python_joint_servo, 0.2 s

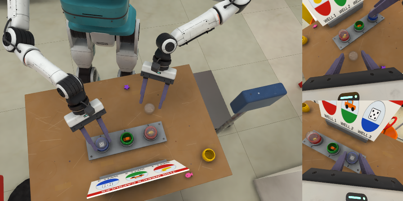R joints 58 2 -59 68 -141 66 16, 628 91 59, 47 37 -81, 62 -78 0, 49. L joints 85 75 -108 133 -137 55 61, 446 269 61, 54 -11 -84, -20 -98 0, 70. Torso joints 373. Base. Camera 835 212 925, -42 6 -91, -5 99 9
right.servo_j([1.011, 0.027, -1.031, 1.190, -2.467, 1.156, 0.280])
right.gripper.move(0.049)
left.servo_j([1.486, 1.316, -1.884, 2.314, -2.384, 0.955, 1.069])
left.gripper.move(0.070)
torso.move(0.373)
base.move(0.000, 0.000, 0.000)

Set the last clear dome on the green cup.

right.servo_j([1.008, 0.026, -1.033, 1.186, -2.466, 1.155, 0.279])
right.gripper.move(0.048)
left.servo_j([1.487, 1.316, -1.884, 2.314, -2.383, 0.955, 1.068])
